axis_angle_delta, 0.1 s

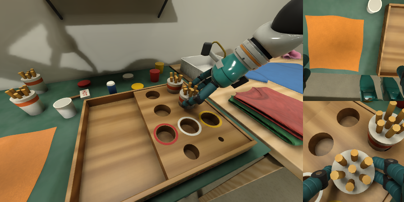R 396 -231 69, 41 38 -83, 68 -74 -1, 53, tips 0 -37 146, 12 34 147, -12 33 147. L 383 216 271, 0 0 -100, 0 -100 0, 126, tips 0 75 145, 12 -74 147, -12 -74 147. Base. Head -20 40. Camera 188 -29 271, 72 -26 -64, -34 -94 0

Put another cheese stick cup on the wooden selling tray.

right position: 0.0 0.0 0.0; gripper: 6.4; thumb: 0.0 -0.7 0.0; index: 0.0 0.8 0.0; middle: 0.0 0.8 0.0
left position: 0.0 0.0 0.1
base: 0.0 0.0 0.0
